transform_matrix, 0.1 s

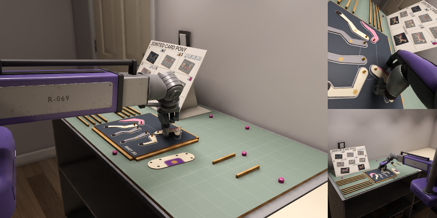R 610 252 25, 7 0 -100, 33 94 3, 6, tips 18 28 105, 18 66 105, 6 32 74, -8 29 67, -17 31 59. Base. Camera 206 -639 452, 39 86 -33, 91 -41 0
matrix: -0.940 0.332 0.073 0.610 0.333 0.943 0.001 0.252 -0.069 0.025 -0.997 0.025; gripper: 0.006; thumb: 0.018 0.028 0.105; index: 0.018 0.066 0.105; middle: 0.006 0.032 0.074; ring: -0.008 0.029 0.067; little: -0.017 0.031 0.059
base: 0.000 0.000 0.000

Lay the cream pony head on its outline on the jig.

matrix: -0.943 0.331 -0.038 0.610 0.329 0.943 0.040 0.252 0.049 0.025 -0.998 0.021; gripper: 0.000; thumb: 0.018 0.030 0.103; index: 0.019 0.060 0.102; ring: -0.008 0.030 0.065; little: -0.016 0.031 0.061
